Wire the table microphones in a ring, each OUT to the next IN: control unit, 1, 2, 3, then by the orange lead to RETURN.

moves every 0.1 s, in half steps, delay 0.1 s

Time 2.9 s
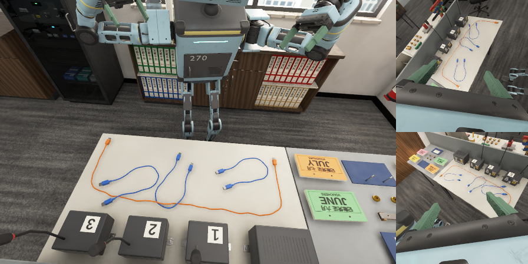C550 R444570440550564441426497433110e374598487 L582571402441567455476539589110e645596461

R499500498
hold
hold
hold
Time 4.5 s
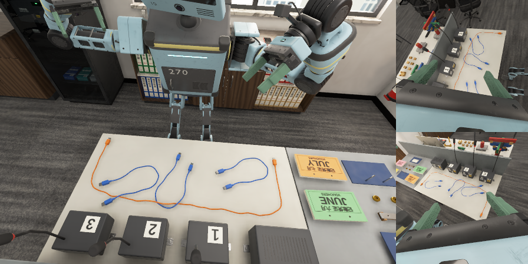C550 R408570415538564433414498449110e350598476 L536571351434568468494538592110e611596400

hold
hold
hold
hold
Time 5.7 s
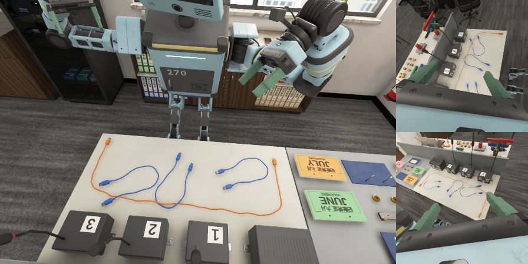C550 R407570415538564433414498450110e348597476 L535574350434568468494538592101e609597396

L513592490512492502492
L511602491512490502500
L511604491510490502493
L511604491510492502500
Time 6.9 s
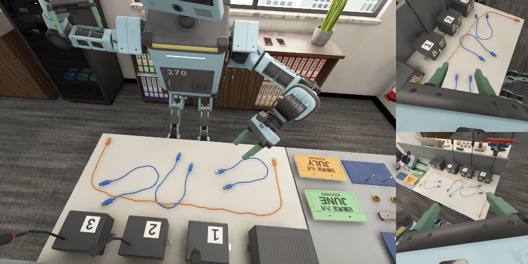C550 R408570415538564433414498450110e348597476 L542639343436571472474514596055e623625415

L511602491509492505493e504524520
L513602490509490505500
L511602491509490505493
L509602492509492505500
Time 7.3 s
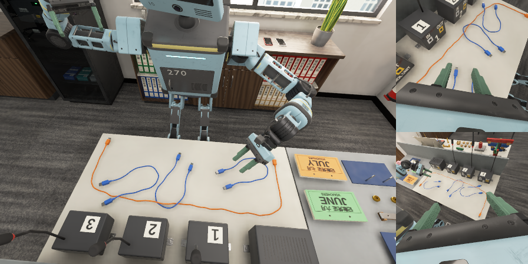C550 R408570415538564433414498450110e348597476 L545662341435571472468507594041e624631420

L511598489507492506496
L509580492506494504500
L507558495503496503500
L501530497
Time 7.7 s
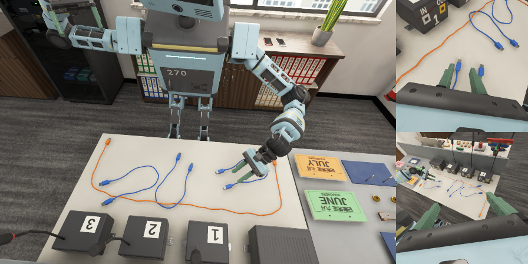C550 R408570415538564433414498450110e348597476 L547682339433569473463500593036e621640422

L500510500
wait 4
L500500500
hold
hold
L492520492502502499500
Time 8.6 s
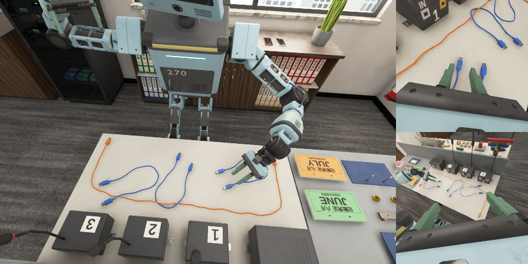C550 R408570415538564433414498450110e348597476 L547683339433569473462501593036e620640422

L484540487
L479544487500504500500
L484536487
L485530491
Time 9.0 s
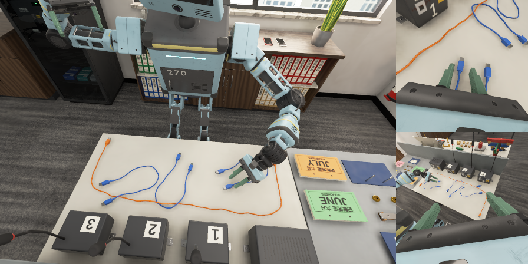C550 R408570415538564433414498450110e348597476 L544690337433570474464500593036e616644420

L484524494
L490516498500500500500
hold
hold
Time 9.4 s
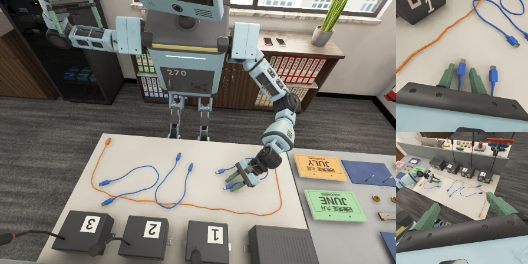C550 R408570415538564433414498450110e348597476 L541695336433570475465500594036e613647418

L502500499500500500464
hold
hold
hold
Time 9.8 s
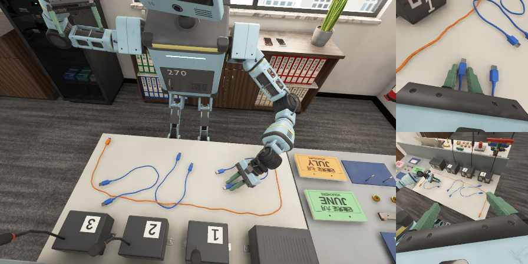C550 R408570415538564433414498450110e348597476 L541695335433570475465500594016e613647418

hold
hold
L503482497500494500500
L508462492500488500500
L515450485500478500500
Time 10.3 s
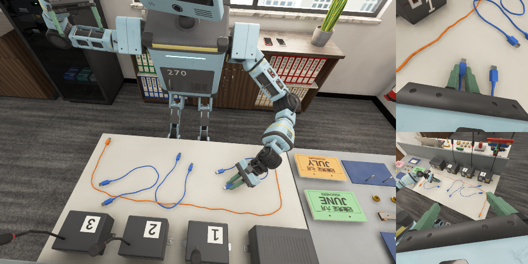C550 R408570415538564433414498450110e348597476 L542694335433570474463500593015e614646418

L523450477500468500500
L531452472500462500500
L534456468500462500500
L534466466500464500500
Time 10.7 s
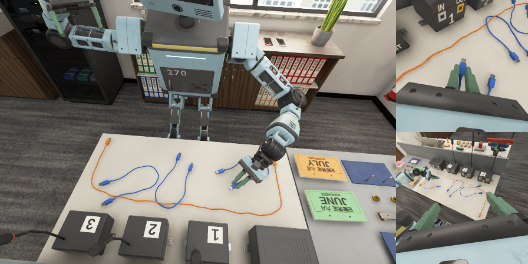C550 R408570415538564433414498450110e348597476 L546683331441570460444500583015e618641420

L535476465500462500500
L537484465500462500500
L541488463500462500500
L542494461500462500500
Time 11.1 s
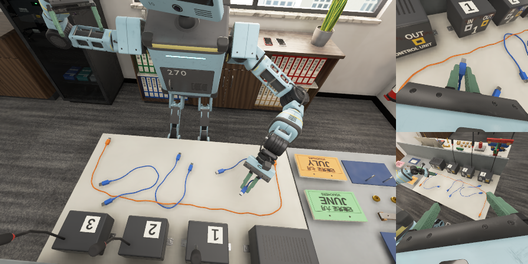C550 R408570415538564433414498450110e348597476 L554678324454570445424500564015e620639420

L541500459499462498500
L536504461499462498500
L530508463500462500500
L526522459500462500500
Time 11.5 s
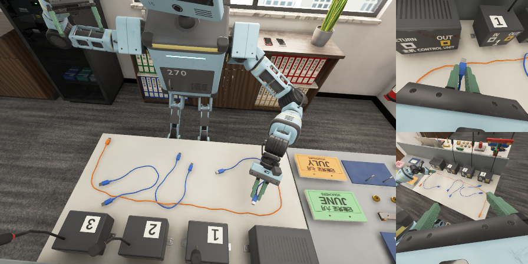C550 R408570415538564433414498450110e348597476 L563677315471570434409500541015e617641418

L522532454500464500500
L512534456499468498500
L503532466499472498500
L499520483
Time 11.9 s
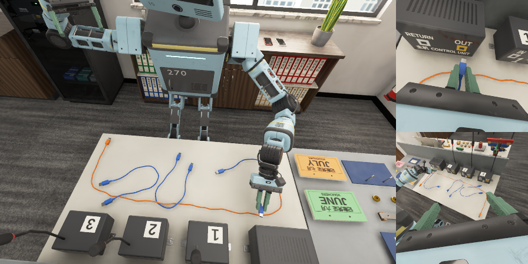C550 R408570415538564433414498450110e348597476 L567683306489570429401500515015e609647413

L500506496500494500500
hold
hold
hold
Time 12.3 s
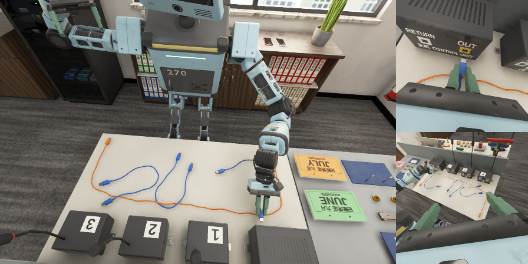C550 R408570415538564433414498450110e348597476 L567685303494570429400500508015e606649412

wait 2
L501500487
L499500472
L498500468
L497500473
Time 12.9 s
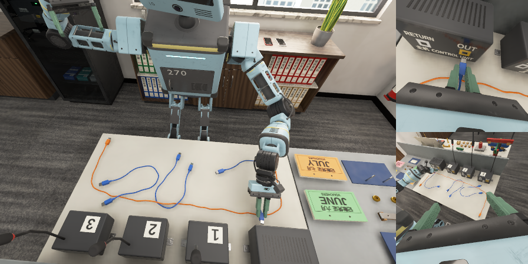C550 R408570415538564433414498450110e348597476 L567685301494570429400500508015e604649410

L498500475
L497498473
L498500468
L498500464
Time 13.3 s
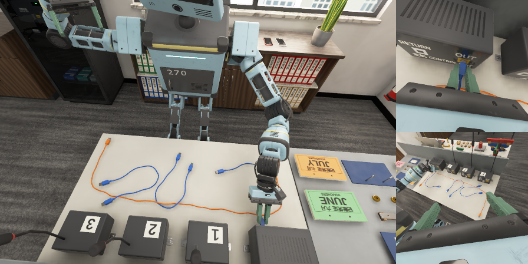C550 R408570416538564433414498450110e348597476 L567685296494570429400500508015e600648406

L499500466
L498500475
L499500481
L500500489
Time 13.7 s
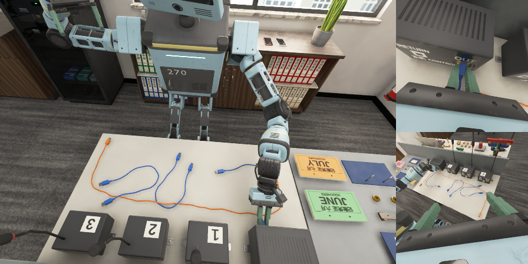C550 R408570416538564433414498450110e348597476 L567685294494572430400500508015e598647404

L500500496
L499500503
L499500503
hold
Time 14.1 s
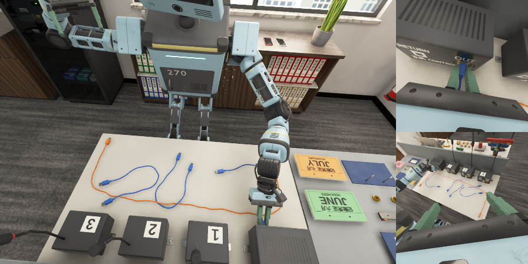C550 R408570415538564433414498450110e348597476 L567686294494570429400500508015e599648405

hold
hold
hold
L499498503500500500521
hold
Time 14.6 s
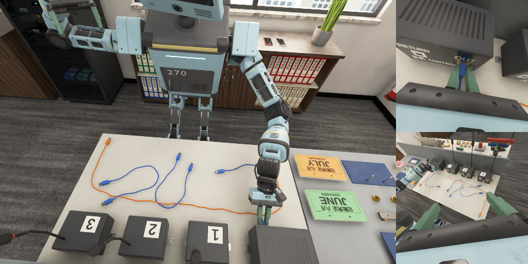C550 R408570415538564433414498450110e348597476 L567686294494570429400500508015e599648405

hold
hold
L500492506
L501476519500504500500
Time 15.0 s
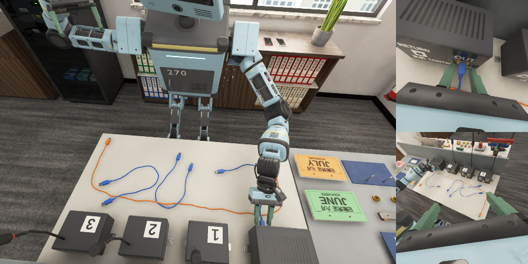C550 R408570415538564433414498450110e348597476 L567685295494570429400500508036e600648405

L500462535500514500500
L496456547500526500500
L490464554500532500500e558470534
L486478554500536500500
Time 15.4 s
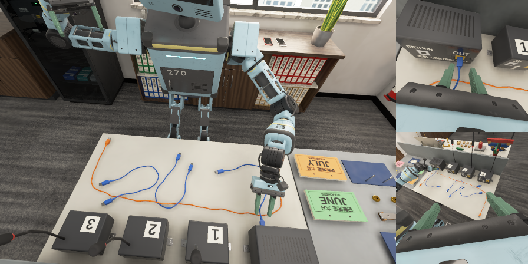C550 R408570415538564433414498450110e348597476 L566677303485570430402500521036e607645410

L482490551501536502500
L481498543501536502500
L479504543501536502500
L474508552500536500500
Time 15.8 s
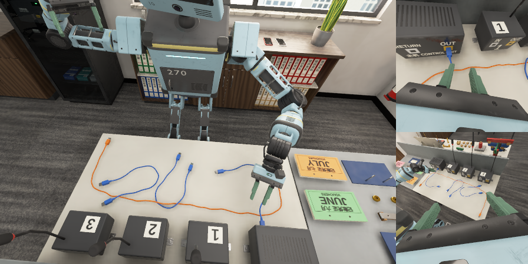C550 R408570415538564433414498450110e348598475 L562675313467570436411500546036e616640416

L472510557500536500500
L471512560500536500500
L471512560501536502500
L468512559501536502500
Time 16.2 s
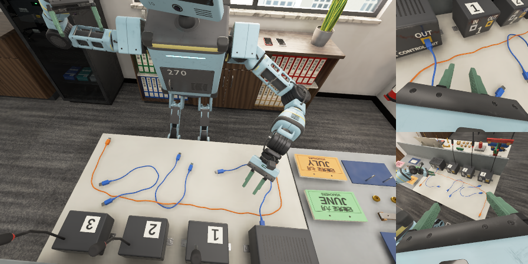C550 R408570415538564433414498450110e348597476 L556678326452570447426500568036e621638421

L468512559500538500500
L471512560500536500500
L471512560500536500500
L470512558500536500500
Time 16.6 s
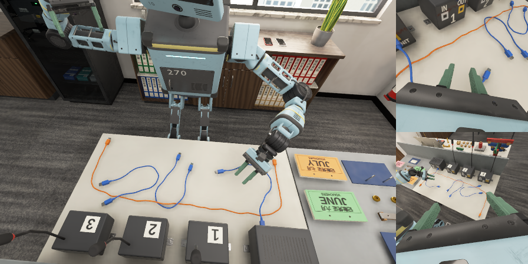C550 R408570415538564433414498450110e348597476 L550680339439569461447500585036e624637425

L468512559503536501500
L470510558503536501500
L475510554500532500500
L479508543500526500500
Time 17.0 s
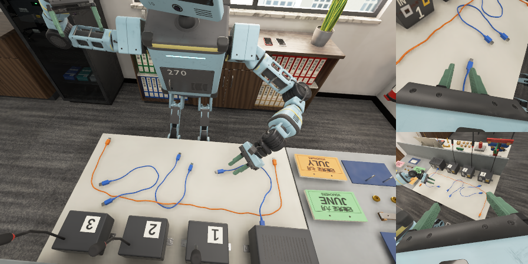C550 R408570415538564433414498450110e348597476 L543682351431569479471500596036e624638427

L486506530500518500500
L494502511
hold
hold
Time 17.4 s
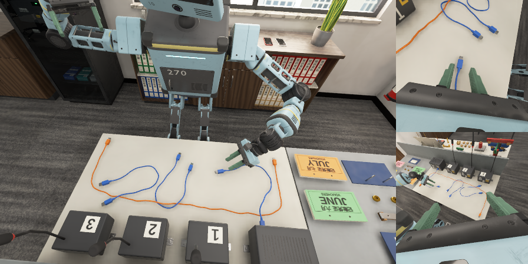C550 R408570415538564433414498450110e348597476 L541684356429570486481500598036e624638427

L500500500
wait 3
L487520495
L476540490
L473544492
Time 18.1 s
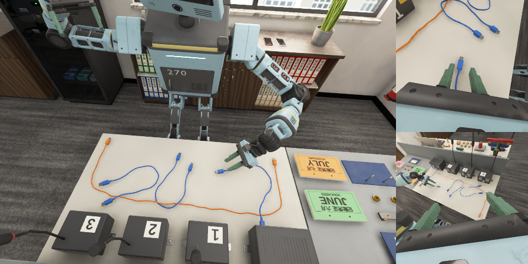C550 R408570415538564433414498450110e348597476 L539686356429570486481500598036e623639427

L478536494
L481530497
L483526496
L490516498
